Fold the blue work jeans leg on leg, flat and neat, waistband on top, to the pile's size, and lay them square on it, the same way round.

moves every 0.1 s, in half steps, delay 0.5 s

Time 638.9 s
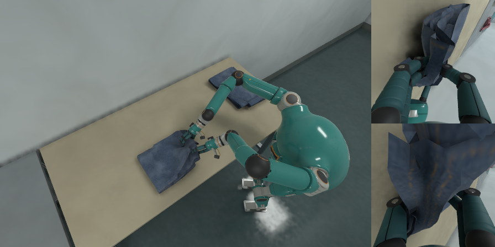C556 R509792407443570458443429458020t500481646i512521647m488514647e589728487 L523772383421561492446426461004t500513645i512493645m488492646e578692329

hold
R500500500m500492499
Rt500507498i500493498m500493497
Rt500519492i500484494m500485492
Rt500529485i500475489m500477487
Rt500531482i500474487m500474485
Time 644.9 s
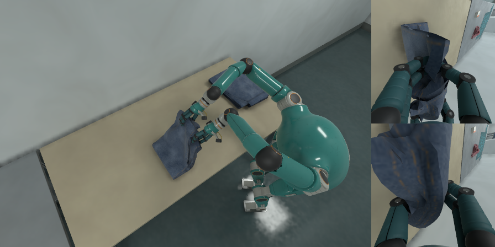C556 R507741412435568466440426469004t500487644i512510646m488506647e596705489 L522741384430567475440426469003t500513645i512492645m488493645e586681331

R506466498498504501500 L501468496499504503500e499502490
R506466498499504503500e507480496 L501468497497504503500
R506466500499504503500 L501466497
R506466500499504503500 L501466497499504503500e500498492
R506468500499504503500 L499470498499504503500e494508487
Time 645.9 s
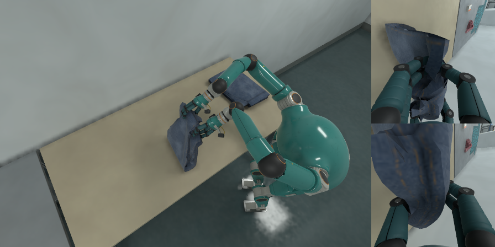C556 R509724412429564470441423474004t500487644i512510646m488506647e598697487 L522724383426564479441424474003t500513645i512492645m488493645e586680324

R506474498499508503500 L499476498499508503500e499502484
R510474497498510501500 L499476496499510503500e496508480
R510476497498512501500 L500476494499510503500e498506480
R510476497499512503500 L501476496499510503500
R510476497501510502500 L499476496499510503500
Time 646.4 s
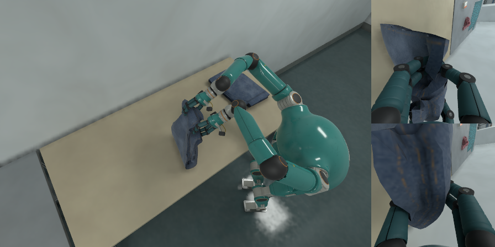C556 R510718412427563473441422478004t500487644i512510646m488506647e599694486 L522717382424563481441422478003t500513645i512492645m488493645e587678322

R510478499501510502500 L499478498499512503500
R510476497499510503500 L499478496501512502500
R510478497498510501500 L501478496499510503500
R511480496498510501500 L501478496499510503500
R512478498499512503500 L499478496499510503500
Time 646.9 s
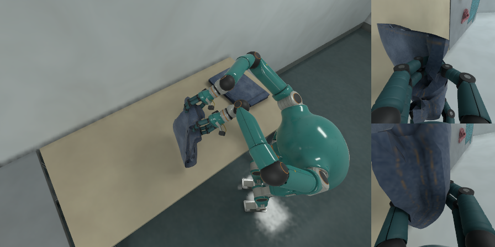C556 R512711412424561480441421484004t500487644i512510646m488506647e600690484 L521711381422561488441421484003t500513645i512492645m488493645e587679317

R511480496501512502500 L499480496499510503500
R511480496501510502500 L498480494499510503500
R511482496499510503500e507482487 L498480494499512503500e498508482
R512482498498512501500 L499482496499512503500e494514481
R513482496498512501500 L498484494499510503500e495512485
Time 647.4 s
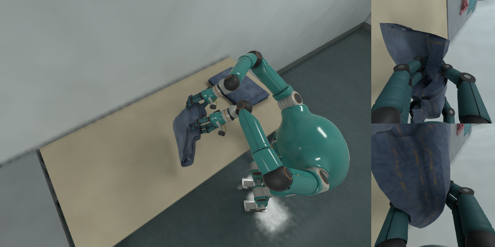C556 R515705411421560489441420491004t500487644i512510646m488506647e600687481 L521705380420560496441420491003t500513645i512492645m488493645e589679312

R513482496501510502500 L498484494501510502500
R513484496501510502500 L499486496501510502500
R512486498499510503500 L499488496499508503500
R508490500498508501500 L499490496499508503500
R506492498500504500500 L499492498
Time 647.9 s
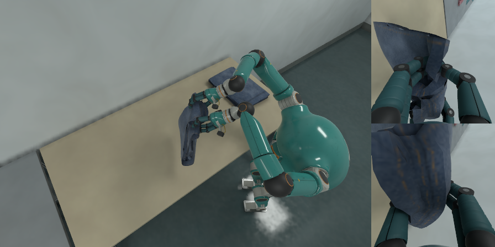C556 R518701410419558497442419497003t500487644i512510646m488506647e601683478 L520701379419558504442419497003t500513645i512492645m488493645e588681307

R506494498500504500500 L499494498501504502500
R504496499
hold
hold
hold
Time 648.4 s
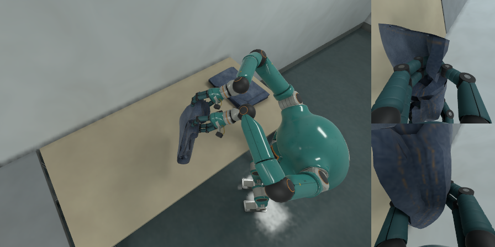C556 R520698410418558502442418501003t500487644i512510646m488506647e602680475 L519698378419557509443418501003t500513645i512492645m488493645e589681304

hold
hold
hold
hold
hold
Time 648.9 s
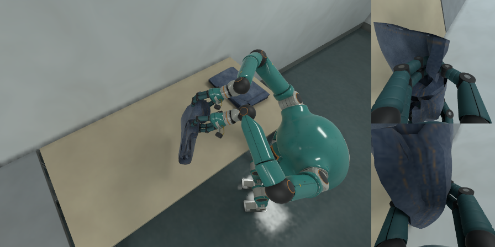C556 R520698410418558503442418502003t500487644i512510646m488506647e602680474 L519698378418557510443418501003t500513645i512492645m488493645e589681303

hold
hold
hold
hold
hold
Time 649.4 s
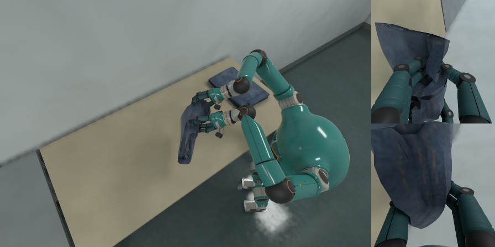C556 R520698410418558503442418502003t500487644i512510646m488506647e602680474 L519698378418557510443418501003t500513645i512492645m488493645e589681303

hold
hold
B500499497
B499496486
B497492469
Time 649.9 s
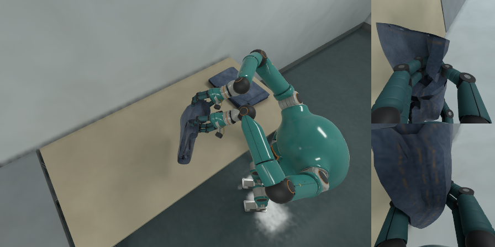C556 R520698410418558503442418502003t500487644i512510646m488506647e602680474 L519698378418557510443418501003t500513645i512492645m488493645e589681303

L502498506498500501500 B496488452
B495484441
B494483437
B494484440
B495486448
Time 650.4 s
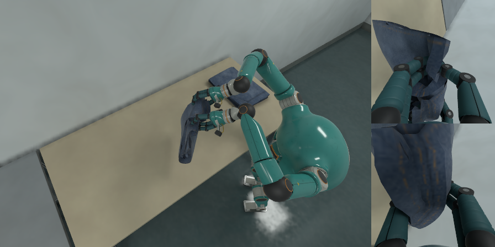C556 R522698418419558507442418504003t500487644i512510646m488506647e606680479 L519698386419557514443418504003t500513645i512492645m488493645e586682309

B496490462
R501498496 B498495480
hold
B500500500
B500500498
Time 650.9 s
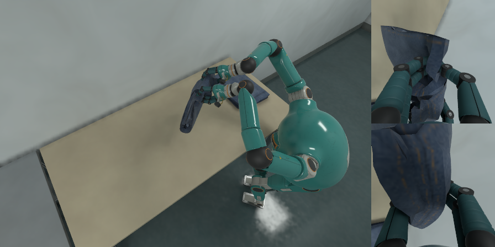C556 R539698462422557525445418518003t500488644i512510646m488506647e633680500 L529698432424557531446418518003t500513645i512492645m488493645e576681339

B500499495
B500498493
B499497492
B499497491
B499497490
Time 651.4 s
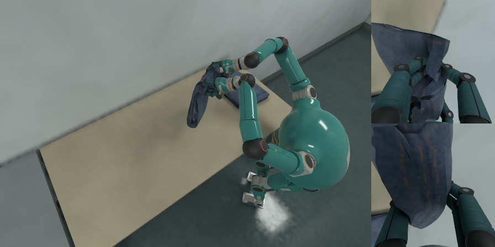C556 R541698465423558527445418519003t500488644i512510646m488506647e638680503 L530698436425557533446418518003t500513645i512492645m488493645e575681344

B499497489
B499497488
B499497486
B499496485
B499496485
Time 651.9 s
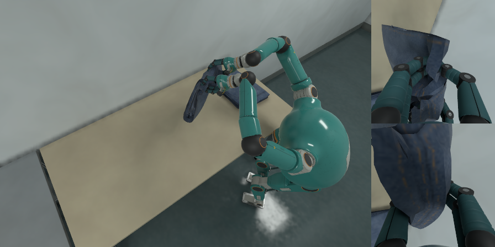C556 R545698472424558530446418521003t500488644i512510646m488506647e642680506 L533698443426557536447418521003t500513645i512492645m488493645e574681348

B499495484
B498495483
B498495483
B498496483
B499496482
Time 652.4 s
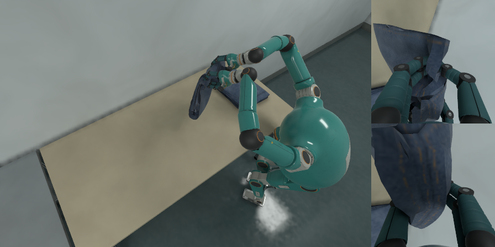C556 R550698481426558534447418524003t500488644i512510645m488506647e650680509 L537698452428557540448418523003t500513645i512492645m488493645e573681356

B499495482
B499495483
B498495483
L501498497 B498496483
B499496484
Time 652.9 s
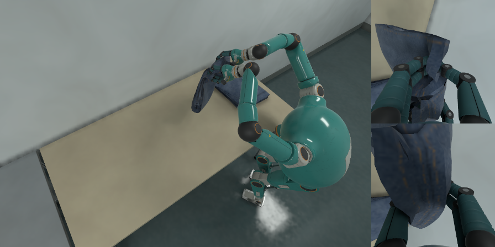C556 R558698492428558539449418527003t500488644i512510645m488506647e659680513 L543698464431557545450418527003t500513645i512492645m488493645e573681365

B499496484
B499496485
B499496486
B499496487
B499497488
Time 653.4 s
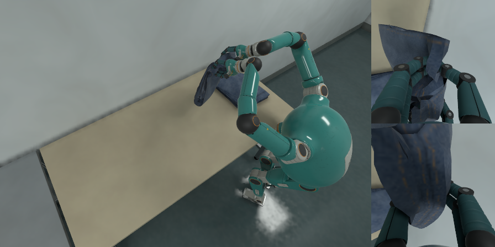C556 R567698501431557543451418530003t500488644i512510645m488506647e668680516 L550698474434557549451418530003t500513645i512492645m488493645e573681374

B499497489
B499497490
B499498492
B499498493
B500498494
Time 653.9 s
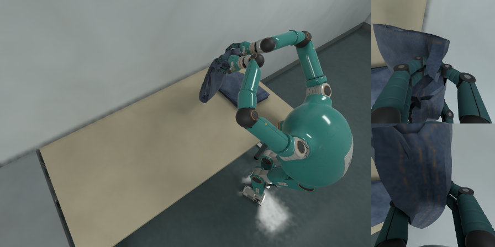C556 R573698508433558546452418532003t500488644i512510645m488506647e676680519 L555698482436557552453418532003t500513645i512492645m488493645e573681381

B500499496
B500500498
hold
hold
hold
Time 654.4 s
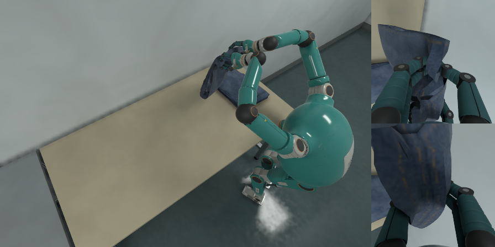C556 R577698513434558549454418534003t500488644i512510645m488506647e681680520 L558698487438557554454418534003t500513645i512492645m488493645e574681386

hold
hold
hold
hold
hold
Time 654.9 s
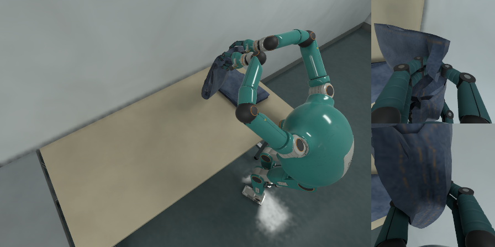C556 R578698513434558549454418534003t500488644i512510645m488506647e681680520 L559698487438557554454418534003t500513645i512492645m488493645e574681386

hold
hold
hold
hold
hold
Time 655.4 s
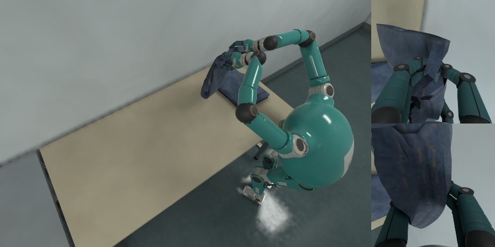C556 R578698513434558549454418534003t500488644i512510645m488506647e681680520 L559698487438557554454418534003t500513645i512492645m488493645e574681386

hold
hold
hold
hold
hold
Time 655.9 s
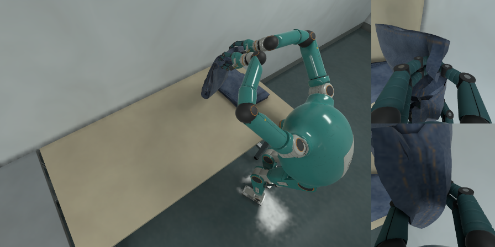C556 R578698513434558549454418534003t500488644i512510645m488506647e681680520 L559698487438557554454418534003t500513645i512492645m488493645e574681386

hold
hold
hold
B499500495
B497501482
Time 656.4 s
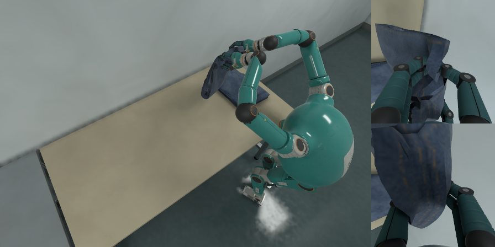C556 R578698513434558549454418534003t500488644i512510645m488506647e681680520 L559698487438557554454418534003t500513645i512492645m488493645e574681386

R502498499 B493503465
B490504450
B489504441
B489504439
B490504446
B492503459
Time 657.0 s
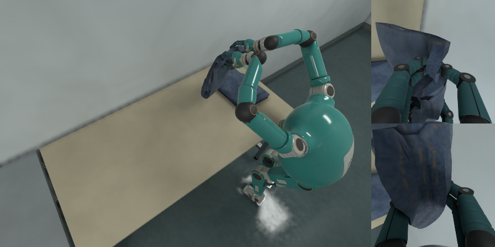C556 R582698516436558551455418536003t500488644i512509645m488506647e688680519 L562698491440557556455418535003t500513645i512492645m488493645e574681391

B495502476
hold
hold
hold
hold
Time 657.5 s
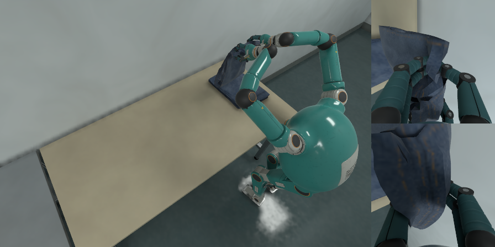C556 R611698531448557563463418544003t500488644i512509645m488506647e715680512 L587698511453557567464418544003t500513645i512492646m488493645e577681410

hold
R501498497
hold
hold
hold
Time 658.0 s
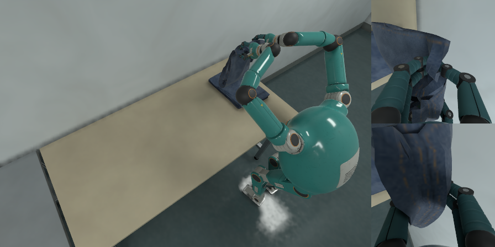C556 R615698532450558565464418545003t500488644i512509645m488506647e716680511 L590698513455557569465418545003t500513645i512492646m488493645e577681411

hold
R502498499
R500500500 L500500500
Re502492499 Le499492498
R500500500e502484499 L500502500e499486496
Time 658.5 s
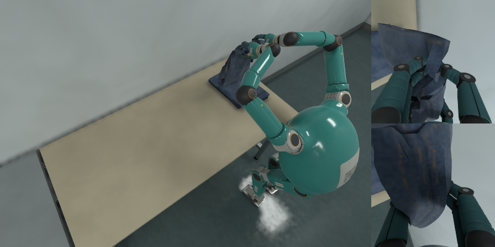C556 R615698532450558565464418545003t500488644i512509645m488506647e716680511 L590698513455557569465418545003t500513645i512492646m488493645e577681411

R501500497500500500500e504480501 Le499480496
Re504478501 Le499478496
Re506472498 L502502499e501472496
R500502500e505468496 Le500470494
Re505466496 Le503468495
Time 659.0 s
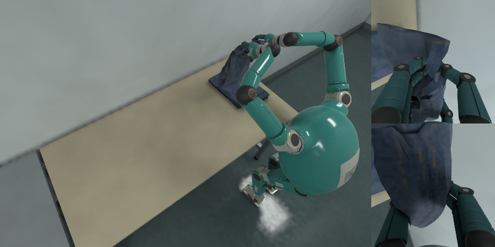C556 R615698532450557565465418545003t500488644i512509645m488506647e717679511 L590698513455557569465418545003t500513645i512492646m488493645e577680411

Re505464494 Le505464494
Re503462491 L500504500e508462491
R501500497e502462487 Le510464493
Re502466487 L501502497e512468492
Re503468484 Le513468494
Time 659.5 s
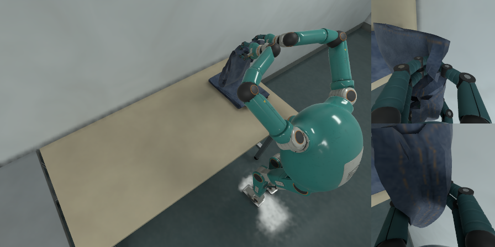C556 R615699532450557565464418545003t500488644i512509645m488506647e718671510 L590698513455557569465418545003t500513645i512492646m488493645e577672409

R501498497e502472487 L501498497e513472494
R501494497e502478487 L502496499e514476491
R501498497e503486489 L501498497e509486495
R501490497e503486491 L502490499e508488493
L500504500
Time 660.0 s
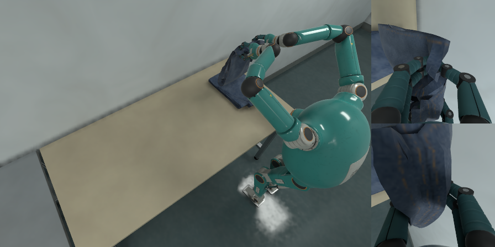C556 R615699532450557565464418545003t500488644i512509645m488506647e719661507 L590698513455557569465418545003t500513645i512492646m488493645e580663407

hold
R499492498 L499494498
hold
hold
hold
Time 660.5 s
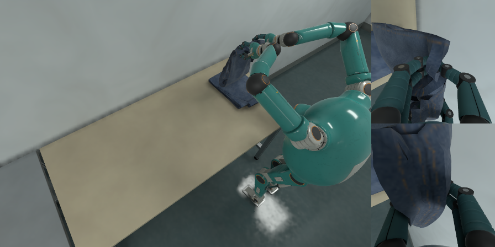C556 R615699532450558565464418545003t500488644i512509645m488506647e719658504 L590699513455557569465418545003t500513645i512492646m488493645e583659406

hold
hold
hold
hold
hold
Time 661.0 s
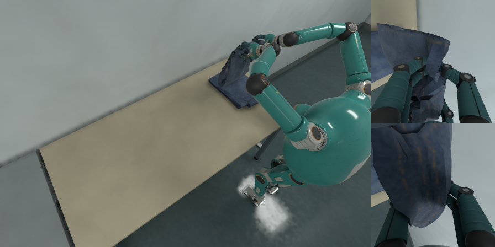C556 R615699532450558565464418545003t500488644i512509645m488506647e719658504 L590698512455557569465418545003t500513645i512492646m488493645e583659406

hold
hold
hold
hold
hold
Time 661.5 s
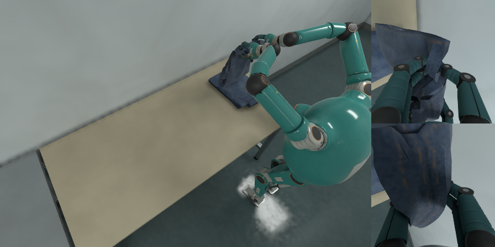C556 R615698532450558565464418545003t500488644i512509645m488506647e719658504 L590698513455557569465418545003t500513645i512492646m488493645e582659406

hold
hold
R499498503 L499498503
R498498507 L498498507
R495498510 L495498512
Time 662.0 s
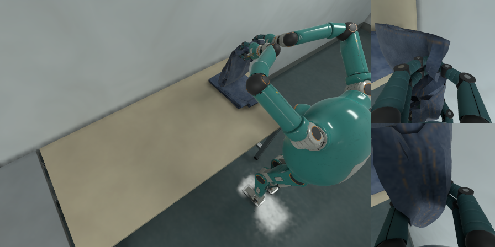C556 R615698532450558565464418545003t500488644i512509645m488506647e719658504 L590698513455557569465418545003t500513645i512492646m488493645e582659406

R491496513 L492498515
R490496516 L490498516
R489498520 L489498520500502500500
R487498525 L487498525
R484498528 L484500528
R482498529 L482500531
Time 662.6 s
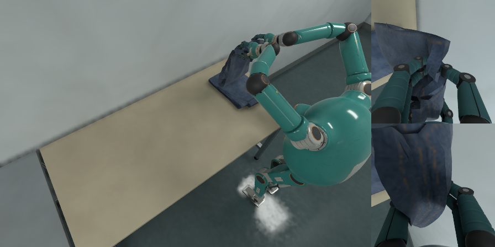C556 R614698534450558565464418545003t500488644i512509645m488506647e718658505 L589698515455557569465418545003t500513645i512492646m488493645e583660408

R482498531 L482500531
R482498531e482506497 L480500531
R482498531501502502500 L482500531
R482498531 L482500531
R482500531 L480500531
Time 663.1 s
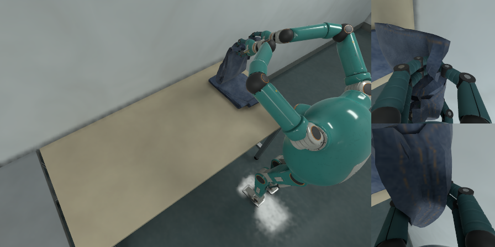C556 R609699542450558565464418545003t500488644i512509645m488506647e714661505 L584698522455557569465418545003t500513645i512492646m488493645e584663412

R482500531 L480500531
R482500531 L480502531
R482500531 L482502531500502500500
R481502533 L480502531
R479504534 L479506534
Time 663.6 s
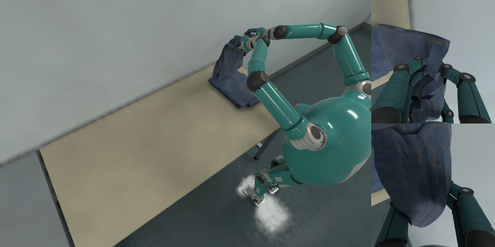C556 R605699550450558565465418545003t500488644i512509645m488506647e708664505 L579699530455557569465418545003t500513645i512492646m488493645e587666418

R479506534501502502500 L478508536
R480508536 L477508534
R481510533 L481510533
R483512526 L484512528
R486512521 L486514521
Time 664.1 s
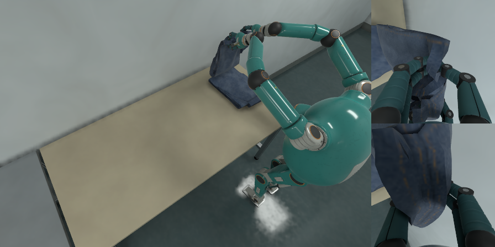C556 R599700560450558565464418546003t500488644i512509645m488506647e701670504 L573700540456558569465419546003t500513645i512492646m488493645e592672426

R492516515 L488516514
R494520508 L493520511
R495520506 L496522508
R497522503e495506497 L499524503501502502500
R498520501 L498522501
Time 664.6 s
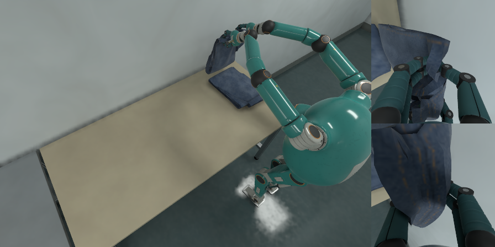C556 R594703567450558565465418546003t500488644i512509645m488506647e692677502 L569703548456558569465419546003t500513645i512492646m488493645e599679434

R499516498 L498516501
R502516499 L500516500
R502510499 L502512499
R507504487 L507508489500500500500
R516504476498500501500 L514506479
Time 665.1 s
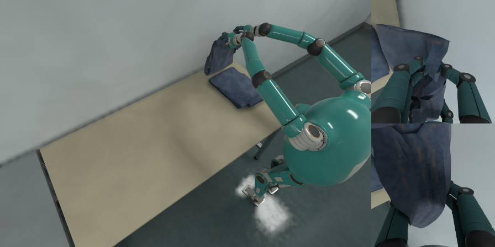C556 R592710570450557565465418546003t500488644i512509645m488506647e690680501 L567710551457558569466418546003t500513645i512492646m488493645e600683436

R518502471497500499500 L519502473499500498500
R520500471 L521500473497500499500
R523502468497502499500 L523502468e477472474
R527504465 L526504463497500499500e476470470
R527504460497500499500 L527504460
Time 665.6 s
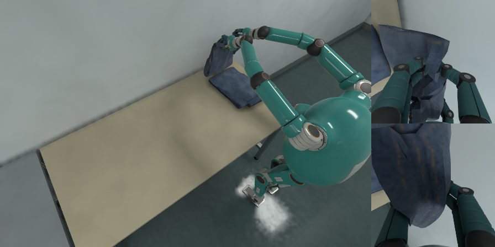C556 R593714568450557565465418546003t500488644i512509645m488506647e693680503 L568714550457557569466418546003t500513645i512492646m488493645e597683433

R527504458497500499500e531476507 L528508462497502499500
R527508460496500499500e529478506 L528510462
R527510460 L528510462497500499500
R528510462497500499500 L526510463497500499500
R526514461 L527514465497500499500
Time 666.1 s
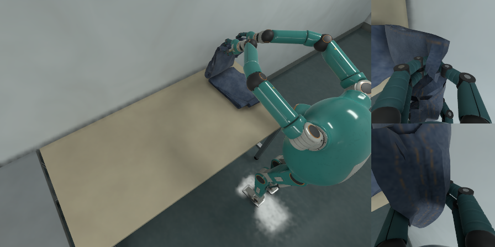C556 R600715559452559565465419547003t500488644i512509645m488506647e702675506 L574715540457559568464419547003t500513645i512492646m488493645e590676426

R526516463497502499500 L527518465497500499500
R526516463497502497500 L527518465497500499500
R524518463497500497500e515490502 L524518463497500499500
R522518464e515492502 L523518468497502499500e494492487
R520516471497500499500e513496502 L520518471497500499500
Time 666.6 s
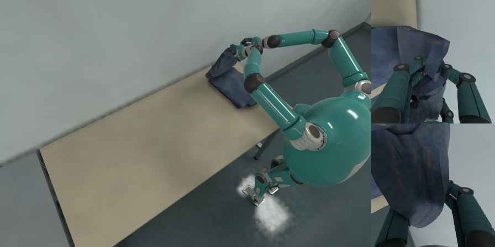C556 R607719549452560564464420548003t500488644i512509645m488506647e709671508 L581719530458561567464421549003t500513645i512492646m488493645e585673420

R518512476e509496501 L518512478
R513514481 L514514483497500499500
R509508487498500501500 L509508487
L504500492
hold
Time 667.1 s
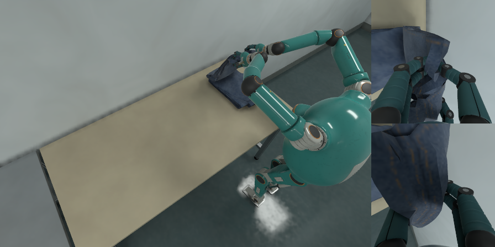C556 R613724540453562563463422550003t500488644i512509645m488506647e713669509 L588724521458562567463422550003t500513645i512492646m488493645e582671416

hold
hold
R501498497
hold
hold
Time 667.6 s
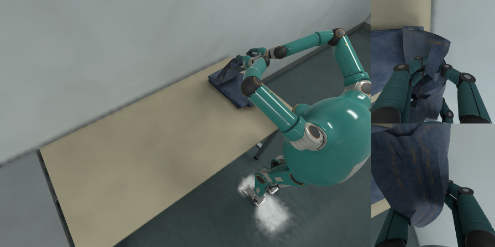C556 R615726537453563563463422551003t500488644i512509645m488506647e714669509 L589726518459563566462422551003t500513645i512492646m488493645e581672415

hold
hold
hold
hold
hold
hold
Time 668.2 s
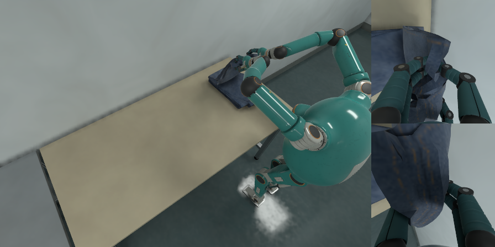C556 R615727537454563563463422551003t500488644i512509645m488506647e714669509 L589726518459563566462422551003t500513645i512492646m488493645e581672415

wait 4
R505502494 L505502494
R507506489 L507508489
R511512482497502499500 L512514484498500501500
R514516477 L515518481
R519522473497500499500 L518524476497502499500
R522528470 L520528471
R520532469497500499500 L522530470497500499500e497504497
R520532471 L520532471e500504500
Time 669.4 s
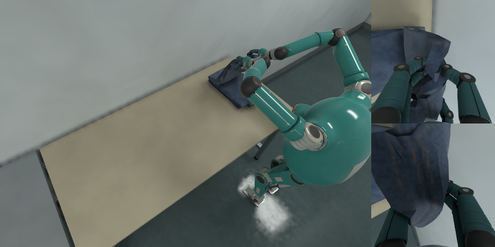C556 R616728535454563562463423551003t500488644i512509645m488506647e715670510 L591728516459563565462423551003t500513645i512492646m488493645e581672414

R518532471497500499500 L519534473497500499500e498508501
R518536471497502497500 L519538473e494516502
R517538474497502497500 L520538475497500499500e495516504
R515536474 L518536476e497514503
R518536476497500499500 L516536478497500499500e497516505
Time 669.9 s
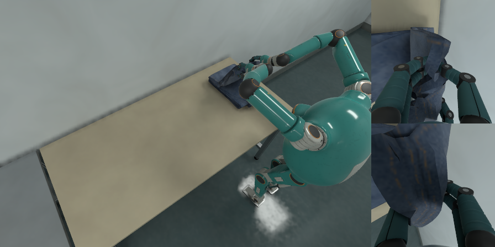C556 R621736528455564562462423552003t500488644i512509645m488506647e716672511 L596736509460565565462424552003t500512645i512492646m488493645e579674413

R516536476496500499500 L514538479e497518505
R513536481 L513536481497502499500e497518505
R510528484 L510528486e499514504
R507524487497500499500 L507524489497500499500
R504514492 L504514492
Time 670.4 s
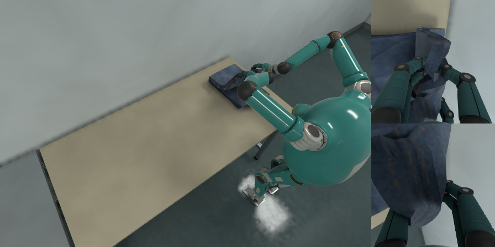C556 R626748520456567561461425554003t500488644i512509645m488506647e715676512 L601748502460567563461426554003t500512644i512492646m488493645e578678414

R503506497 L503506497
R501502497
hold
hold
hold
